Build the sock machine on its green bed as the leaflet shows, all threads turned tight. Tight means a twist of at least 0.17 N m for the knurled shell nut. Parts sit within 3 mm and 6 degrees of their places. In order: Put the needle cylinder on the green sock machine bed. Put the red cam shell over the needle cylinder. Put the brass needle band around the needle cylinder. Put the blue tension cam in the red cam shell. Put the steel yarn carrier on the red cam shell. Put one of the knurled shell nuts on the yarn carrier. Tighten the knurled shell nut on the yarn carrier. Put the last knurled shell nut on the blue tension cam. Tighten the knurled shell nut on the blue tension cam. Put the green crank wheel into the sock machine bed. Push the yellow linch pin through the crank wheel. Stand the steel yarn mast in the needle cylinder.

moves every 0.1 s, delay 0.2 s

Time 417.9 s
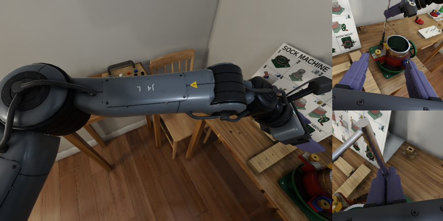C553 R666602285523564573596500470007e631543162 L590580292586549486484500401063e455543288

R500507499
R500505500
R500504500
R500503500
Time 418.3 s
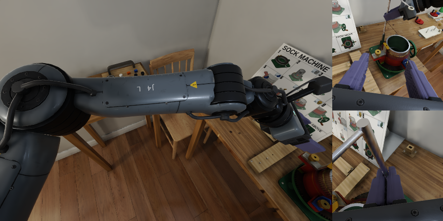C553 R666606285523564573596500470007e632544162 L590580292586549486484500401063e455543288

hold
hold
hold
R500507500
R500514500
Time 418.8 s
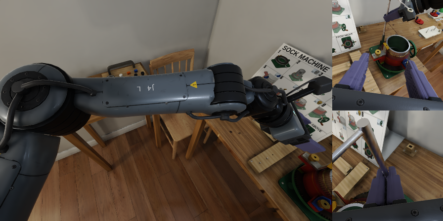C553 R666607285523564573596500470007e632544163 L590580292586549486484500401063e455543288

R500515500
R500514500
R500513500
R500512500
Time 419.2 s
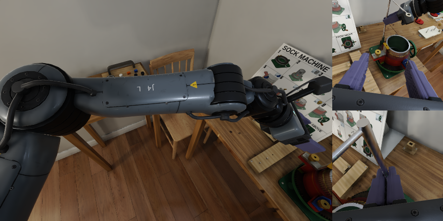C553 R666612285523564573596500470007e633545164 L590580292586549486484500401063e455543288

R500507500
hold
hold
R500501500500501500523
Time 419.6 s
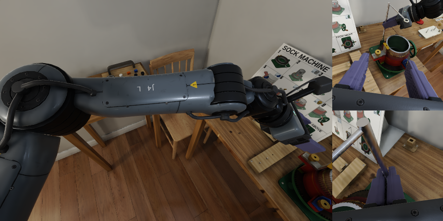C553 R666616285523564573596500470007e633546164 L590580292586549486484500401063e455543288

hold
hold
R500501500
hold
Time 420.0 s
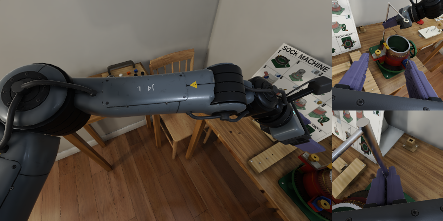C553 R666616285523564573595500470020e633546164 L590580292586549486484500401063e455543288

hold
R498500494
R495500484
R497498475500500500506e487492480
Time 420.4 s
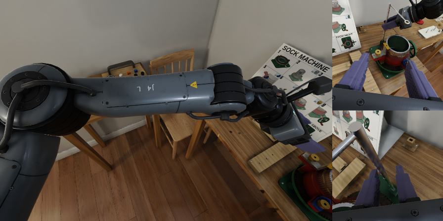C553 R666616284523564573595500470030e633546164 L590580292586549486484500401063e455543288

R505494470
R508491466500500500513 L500500500
R505490462
R503490462500500500503
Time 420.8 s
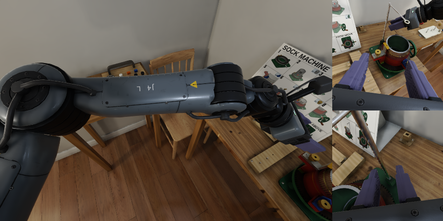C553 R666614273524564573595500469034e626541154 L590580292586549486484500401063e455543288

R505491467500499500500
R506493478
R504497490
hold
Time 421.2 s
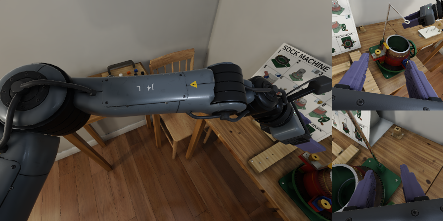C553 R668610257523564573595500470044e617536145 L590580292586549486484500401063e455543288

hold
hold
hold
hold
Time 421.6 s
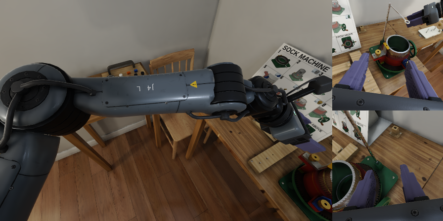C553 R669610256523564573595500470044e616536145 L590580292586549486484500401063e455543288

hold
hold
hold
hold
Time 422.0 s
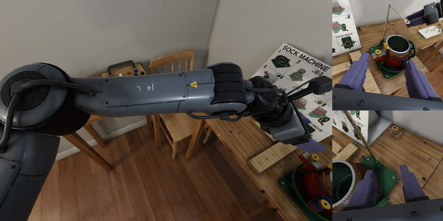C553 R669610256523564573595500470044e616536145 L590580292586549486484500401063e455543288

hold
hold
hold
hold
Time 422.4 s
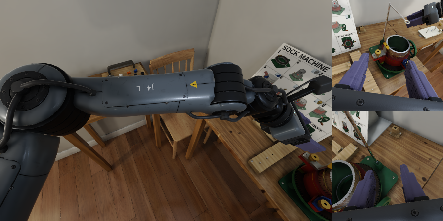C553 R669610256523564573595500470044e616536145 L590580292586549486484500401063e455543288

done
